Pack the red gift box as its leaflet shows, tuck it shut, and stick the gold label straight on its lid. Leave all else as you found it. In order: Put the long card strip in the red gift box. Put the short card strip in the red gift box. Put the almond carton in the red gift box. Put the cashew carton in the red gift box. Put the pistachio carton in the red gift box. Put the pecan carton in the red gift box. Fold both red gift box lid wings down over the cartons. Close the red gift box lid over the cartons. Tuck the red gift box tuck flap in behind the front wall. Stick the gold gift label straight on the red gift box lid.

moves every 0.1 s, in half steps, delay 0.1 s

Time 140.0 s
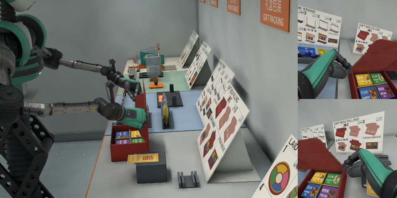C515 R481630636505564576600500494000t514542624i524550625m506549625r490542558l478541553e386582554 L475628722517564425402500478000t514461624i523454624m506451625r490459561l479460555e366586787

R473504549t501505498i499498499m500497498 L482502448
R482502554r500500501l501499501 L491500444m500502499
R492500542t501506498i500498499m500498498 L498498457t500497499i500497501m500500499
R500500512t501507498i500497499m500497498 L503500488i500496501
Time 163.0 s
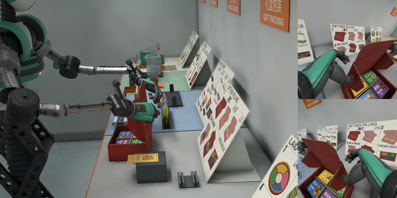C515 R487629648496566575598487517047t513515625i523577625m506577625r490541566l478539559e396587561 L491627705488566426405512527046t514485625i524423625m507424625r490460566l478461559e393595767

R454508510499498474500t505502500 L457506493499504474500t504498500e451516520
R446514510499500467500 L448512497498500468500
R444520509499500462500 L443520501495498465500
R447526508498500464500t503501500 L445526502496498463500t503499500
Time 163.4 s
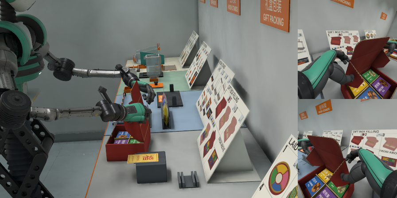C515 R478630649507567574593468519045t516517625i523577625m506577625r490541566l478539559e389587558 L483629704498567426409530530045t516483625i524423625m507424625r490460566l478461559e385598769

R454532503499500474500 L450532503497500470500
R460536502500500484500t501500500 L457534502498502480500
R468536500496496495500 L466534503501506494500
R476534497494490503500t500499500 L475534504506510501500t501500499i500502500
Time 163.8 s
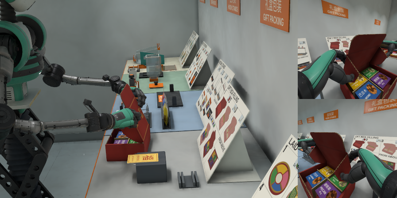C515 R470636650518565574586454520045t517517624i524578625m506577625r490541566l478539559e374598563 L474634705510565425417547530045t517483624i524421625m507424625r490460566l478461559e371604768

R484530495491484507500i500498500 L481532505509516505500i500503500
R486530496492482509500t499500500 L485532505509518508500t500500499
R487530499492484514500 L486532504511516513500t500499500m499501500
R488528500491490520500 L487530502512510519500t499497501i499502500
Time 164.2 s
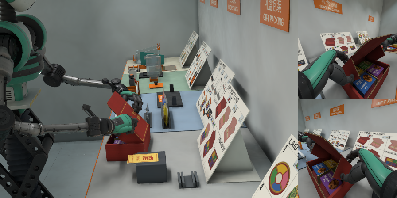C515 R466642649507570571586459532046t516516624i524577625m506577625r490541566l478539559e373600564 L470641706499570428419542541047t516484624i524422625m507422625r490460566l478461559e372604768

R487526502490496529500t500501500e545460471 L487526502514504527500i499501500r500500498l501500499
R490520501490502533500 L488522500515498534500l501500498
R490520501489504538500 L490520497516498535500r500500498
R496518500489504535500i500501500 L494518499515498534500t501500500i500499500
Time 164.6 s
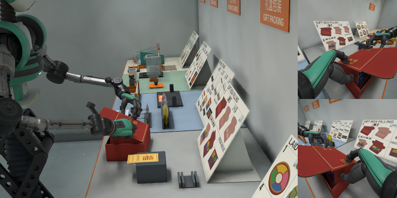C515 R463647649491574567591479536046t515517624i524576625m507578625r490541566l478539559e381593560 L467646706484574435414521546045t514482625i523424625m506421625r491460564l479461558e376601771

R496514500491502527500m499498500 L497514498513498526500t501499500i501500500m500503500
R498510499494502518500m499497500 L497508501509498517500
L497504501t501500500
R498502499498500503500m499496499 Lt500502500m500501500r500500502l500500502
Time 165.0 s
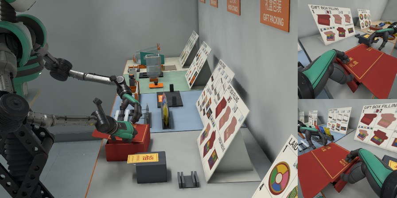C515 R462650649480575563594496535046t515517624i524577625m507579626r490541566l478539559e386590559 L466648706472575440411504546043t515482625i524423625m506423626r491460564l479461557e380598772

L500500500502500501500
Rm499496499
Rm499496500
hold
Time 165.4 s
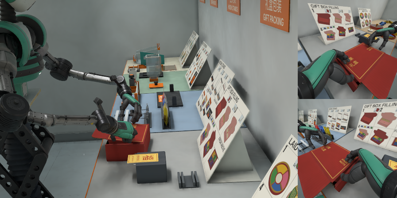C515 R462650649479575562594497535045t515517624i524577625m506577625r490541566l478539559e387590559 L466649706472576441411503546045t515483625i524423625m507423626r491460566l479461559e381598772

R498500503 B500500499
R499502509502498501500 L497500505500498500500 B500500496
R501502514502496501500 L495500513500496500500m499500499 B500500492
R501502519500494500500 L491498520498494499500 B501500488
R501500526500492500500 L488498525498494499500 B501500484
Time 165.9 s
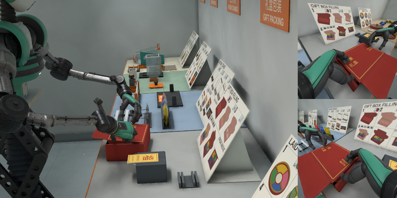C515 R462650649479575563594497535045t515517624i524577625m506577625r490541566l478539559e386591560 L466649706472576441411503546045t515483625i524423625m506423625r491460566l479461559e381598772

R501500531500492500500 L486500529500492500500e478486522 B501500481
R502500533500492500500 L487500532499492502500m501500501 B501500479
R503500533500490500500 L484498535499492502500 B502500478
R503502533500490500500 L485500535500492500500 B502500477
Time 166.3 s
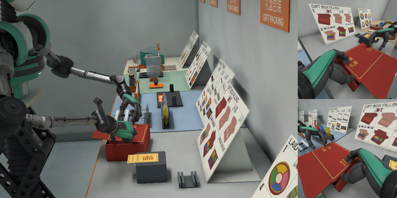C515 R462650650479575563593497535044t515517624i524577625m506575625r490541566l478539559e384593562 L466648706472575440411503546045t515483625i524423625m506423625r491460566l479461559e382596775

R504502533500492500500m500499500 L486500533500490500500 B501500478
R504502529499492502500 L488500530500492500500 B501500480
R503500523499494502500m500501500 L487500525500494500500 B501500483
R500500520500494500500 L489500519500496500500 B501500486
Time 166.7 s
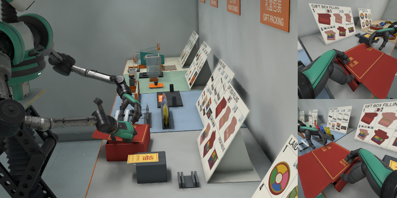C515 R462650650478575563593497536044t515517624i524577625m506575625r490541566l478539559e382596564 L466648707472575440411503546045t515483625i524423625m507423626r491460566l479461559e384593778

R501500513 L494500515500496500500 B500500490
R501500507
Rm500500501
hold
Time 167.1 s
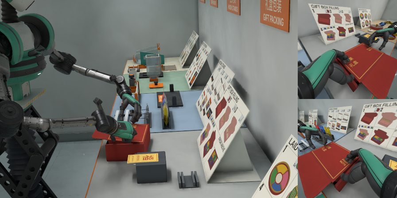C515 R462650650479575563593497536045t515517624i524577625m506576625r490541566l478539559e380597565 L466648706472575440411504546045t515483625i524423625m507423626r491460566l479461559e384592780

Rm500501501
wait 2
R502492501 L502492501
R504482500m499502500 L504482500
R509466499 L509468499
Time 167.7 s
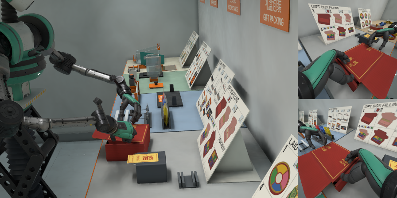C515 R462650650479575563593497535045t515517624i524577625m506576626r490541566l478539559e380597565 L466648706472575440411503546045t515483625i524423625m507423626r491460566l479461559e385592780

R511456494 L514458503
R509452473 L516454524
R500458452499494497500m501499500 L522462541501506496500
R474458451491476490500 L545482522510522487500
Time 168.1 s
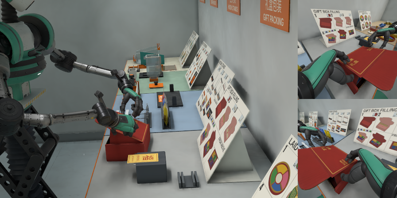C515 R464642648479575563593497535046t515517624i524577625m505578626r490541566l478539559e381594563 L468641708472575440411504546045t515483625i524423625m507423626r491460566l479461559e386589781

R451456465485458483500 L569498484516538476500
R437456481481448477500 L585510454523550470500
R431456490479442477500 L588512442524552467500
R427456499479440477500 L584514437524554467500
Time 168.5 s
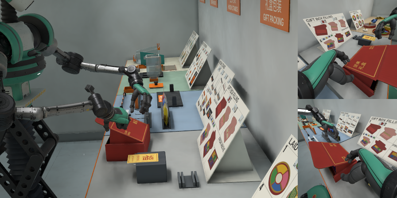C515 R455633639474583550582491557045t515517624i524577625m506577626r490541566l478539559e378587556 L480640708471584454425510565045t515483625i524423625m507423626r491460566l479461559e399592772

R428456508479440477500 L575518435524552467500
R430458530479440477500 L560526431525552465500
R437462550479442477500 L542536427522550466500
R451470573482452480500 L515548424521544470500
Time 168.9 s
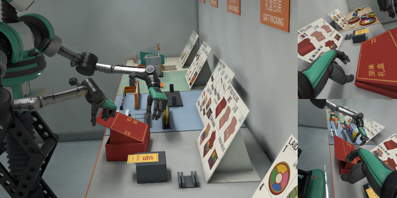C515 R441625640474593526551490586045t515517624i524577625m507577626r490541566l478539559e378582553 L496644696480596479456511589045t515483625i524423625m507423626r491460566l479461559e419589751

R466478585487462484500 L495552427517538474500
R476484592490470487500 L481554434515532478500
R482486594491476490500 L479548440512526481500
R483488590493478491500 L481536456508518486500
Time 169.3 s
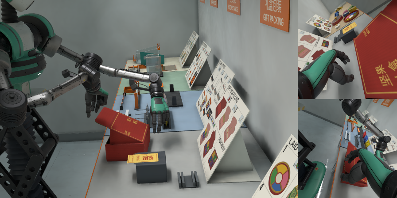C515 R434621655480598509523495597045t515517624i524577625m507577626r490541566l478539559e389587561 L497654682493600495485504599045t515483625i524423625m507423626r491460566l479461559e424589736

R485488580493480491500 L486522471506512491500
R489492560494486493500 L493510486
R495494539497492497500
R497498518
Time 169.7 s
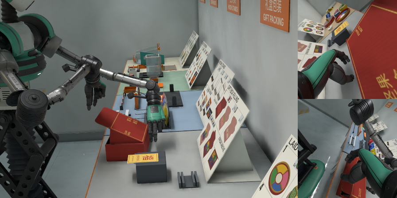C515 R431619671486599502509500600045t515517624i524577625m507577626r490541566l478539559e400591574 L495660675500600500495500600045t515483625i524423625m507423626r491460566l479461559e424590732

R498498506501498498500
hold
hold
hold
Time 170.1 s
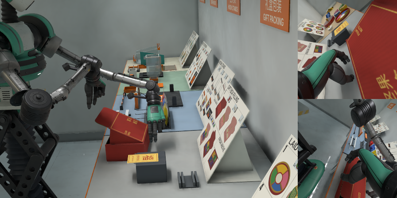C515 R430618673486599501507500600045t515517624i524577625m507577626r490541566l478539559e402591576 L495660675500600500494500600045t515483625i524423625m507423626r491460566l479461559e424590732

hold
R500510500500500504500 L497500501
R497526501501500507500 L495500502
R495550502501500513500 L490500504
R495566502501500518500 L487500506e495502524
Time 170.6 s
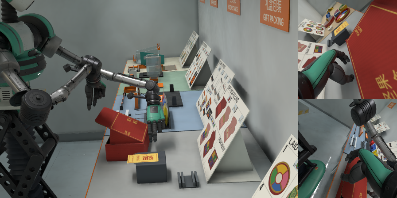C515 R430621673484599501507500600045t515517624i524577625m507577626r490541566l478539559e401592576 L494660675500600500494500600045t515483625i524423625m507423626r491460566l479461559e423591733

R499570502500500515500 L488500504
R508560501501500509500 L493500501
R518542499500500500500e500502504 L496500500
R520526497500500494500
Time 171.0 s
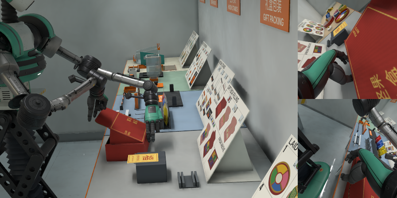C515 R430634674474597502507500600045t515517624i524577625m507577626r490541566l478539559e399596578 L492660676500600500494500600045t515483625i524423625m507423626r491460566l479461559e422591737

R519516497500500489500
R516516498498500488500
R513518499498500488500 Lt501500500
R514520497498502488500m498500500
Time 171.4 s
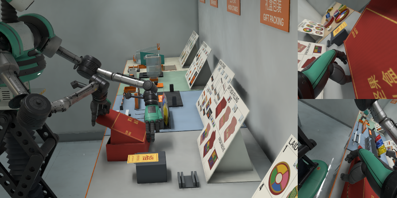C515 R433638673480598502506500600045t515517624i524577625m508577625r490541566l478539559e399596578 L492660676500600500494500600045t513483624i524423625m507423626r491460566l479461559e422591736

R517522496499502487500 Lt503500500
R519524497497504486500 Lt504501500
R519524495496504488500m497498500 Lt506501500
R520524493496506488500t498500499 Lt507502500i501500500
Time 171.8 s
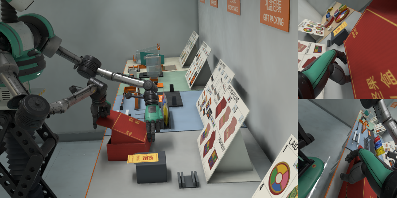C515 R434642674489599502505499600046t517517625i524577625m509579625r490541566l478539559e398597578 L492660676500600500494500600044t511482624i523423625m507423626r491460566l479461559e423591736

R523526492496506488500m496497499 Lt508502500
R526526493498506488500t496499500m495497499 Lt509502501
R533528492497506490500t495498500 Lt510503501
R540530490m494497500r500500501 Lt511503501
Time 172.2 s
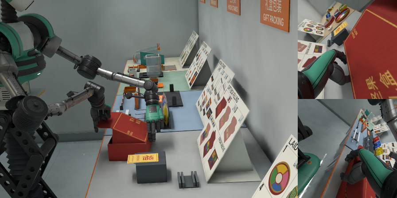C515 R436646674498600501504499600044t518518624i524577625m510577625r490540566l478539559e396597577 L493660676500600500494500600043t509481623i522423625m507423626r491460566l479461559e423591736

R543526489497508512500t494499500 Lt512503501
R532514496500506526500t498500500m495498500 Lt512503501i503500501
R526508495500504526500t501500500m499501500 Lt512502500i503500500
R519506497501504520500t502501500m502502500l499500501 Lt512502500
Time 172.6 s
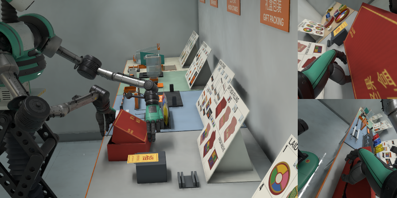C515 R441650673495600501505499600045t513516624i524577625m503575625r490540566l480539559e398598579 L493660676500600500494500600045t512483624i523423626m507423626r491460566l479461559e423591736

Rl499500502 Lt512502500
Rt501500500m502501500 Lt513502500
hold
Rl498501502
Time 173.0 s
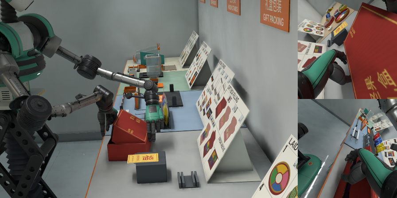C515 R441650673491600502505498600045t514517624i524577625m505576625r490540566l480539559e399598581 L493660676500600500494500600045t513483624i523423625m507423626r491460566l479461559e423590735

Rr501500500 Lt513502500
Rl497501502 Lt514502500
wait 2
Lt514503500
R515508495 Lt515503500
R517508494l498501502
R519512495
R521518496
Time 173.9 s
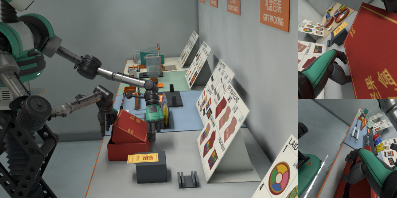C515 R442650673491600503506498600045t515517624i524577625m506577625r491540566l479539559e399598580 L493660676500600500495500600045t514483624i524423625m507423626r491460566l479461559e423590735

R519526495
R511534494l498501503 Lt516502501
R507538494
R504540495l497501503 Lt517501500i503499500
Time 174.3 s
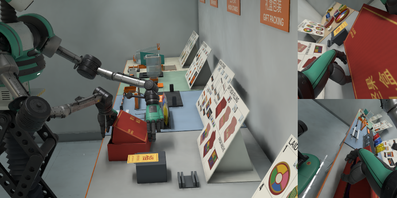C515 R441652674493600503505497600045t515517624i524577625m506577625r491540566l479539559e398599580 L493660676501600500495500600045t514484624i523424625m507423626r491460566l479461559e423590735

R504536495
R504534495
R501530496 L493500497
R497528497497504514500 L499500497t517500499
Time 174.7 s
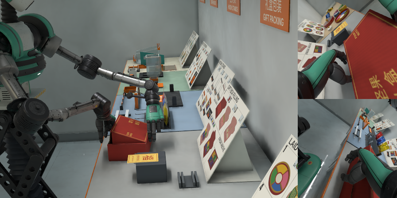C515 R439658674492600503505498600045t515517624i524577625m506577625r491540567l479539561e396600581 L493660676500600500495500600046t514484625i524424625m507423626r491460566l479461559e423590735

R486520497 L510488496
R472512500l498500501 L524470494i501499501
R459500494l497500501 L524438494t511499499i499499500
R448488484l499500500 L509410499t503499500i498500500
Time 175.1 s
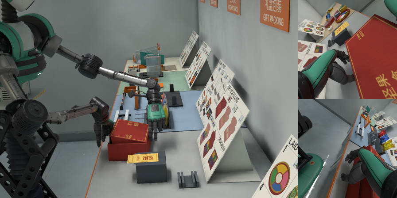C515 R435662673489599502507499600045t515517624i524577625m506577625r491540567l477540562e394602581 L496658676499600500495500600047t527485624i526423626m507423626r491460566l479461559e425588733

R455474461l502500499 L480400503501502498500t491499501
R466462441 L448414505500506500500t488500501
R476456426r499500500l503500499 L426440507500508500500t488499500i499501500
R480452421l502499498 L413462508499510502500t492499500
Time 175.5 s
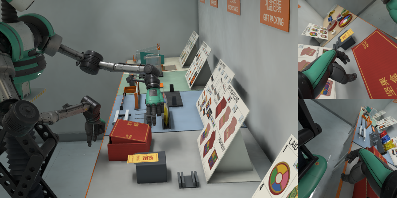C515 R426657666487599501507500600045t515517624i524577625m506577625r491540566l477540561e388599572 L493640676501600500496500600046t523484625i524423626m507423626r491460566l479461559e424586743

R480454421 L407476506499512502500
R481456423 L409482507499512502500e466504558
R484462438 L422486505499510502500
R489472457 L444492506501508503500
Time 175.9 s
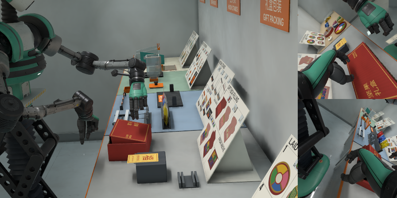C515 R423648650487599502507499600045t515517624i524577625m506577625r490540566l479539560e381589559 L475633677501600500504500600045t515483625i524423626m507423626r491460566l479461559e417588756

R494486478 L469496503
R497496490
L498500499
L500500500499500502500
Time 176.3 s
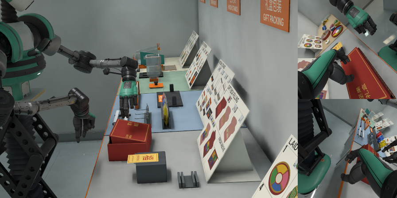C515 R421644644486599502507499600045t515517624i524577625m506577625r490540566l479539559e378584554 L467632678501600501507499600045t515483625i524423626m507423626r491460566l479461559e414588760

hold
hold
L496510500t500497500i500503500m500503500
L489522500t500496499i500502499m500502499
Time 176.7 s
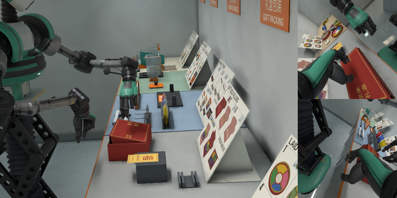C515 R421645644486599501507500600045t515517624i524577625m506577625r490540566l479539559e378584554 L467632678500600500507500600045t515483625i524423626m507423626r491460566l479461559e414588760

L481540499500498500500r499500499l500500499
L475552498t500499500i500501500m500501500r499500500l500500501
L474556500t500499500m500501500r500500499l500500499
L478552502r500500499
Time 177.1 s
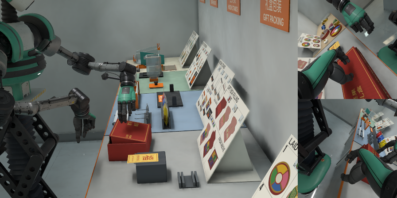C515 R421645644486599501507500600045t515517624i524577625m506577625r490540566l479539559e378584554 L464639678500600500506500600039t515479624i524426625m507426625r490460565l479461559e411591761

R500498500 L485544500i500501500m500501500r500500501l500500501
L489540500t500498500r500500501l500500501
L496534500r500500499l500500499
L495530502t500498500i500501500m500501500r500499498
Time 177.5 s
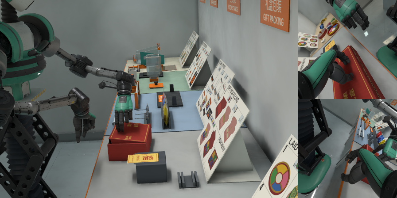C515 R421644644486599501507500600045t515517624i524577625m506577625r490540566l479539559e378584554 L461648678500600500506500600036t515478624i523427625m507427625r490460566l478461560e408594761

L497522501t500501500r500500501l501500501
L497514501
L498500499t500502500
L499484502m500500501
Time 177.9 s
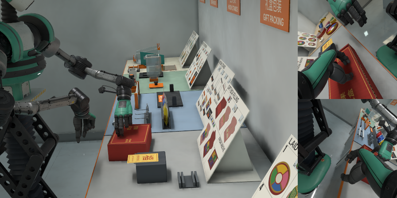C515 R421644644486599501507500600045t515517624i524577625m506577625r490540566l479539559e378584554 L460653678500600500506500600035t515478624i523428625m507428625r490460566l479461560e407595760

L503464503500498500500
L509446510500496500500
L524444531500490500500
L542452556500484500500
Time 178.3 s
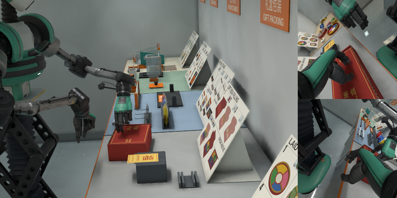C515 R421644644486599501507500600045t515517624i524577625m506577625r490540566l479539559e378584554 L461647679500600500505500600036t515479624i523428625m507428626r490460566l479461560e408593762

L555462574500478500500
L559468580500476500500
L560470580500476500500
L559472580500476500500
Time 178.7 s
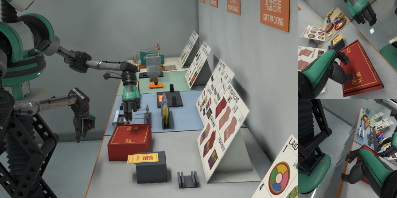C515 R421644644486599501507500600045t515517624i524577625m506577625r490540566l479539559e378584554 L470638692500600500491500600036t515479624i523428625m507428626r490460566l479461560e407589768

L556472576500478500500
L550476568500480500500e504476517
L538482550500484500500
L524488531500490500500
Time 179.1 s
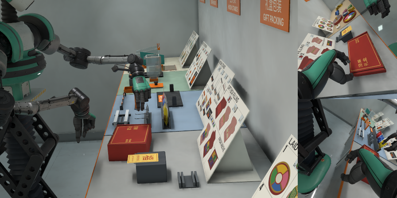C515 R421644644486599501507500600045t515517624i524577625m506577625r490540566l479539559e378584554 L481633707500600500476500597036t515479624i523428625m507428626r490460566l479461560e407584772

L509494514
hold
hold
L500500500
hold
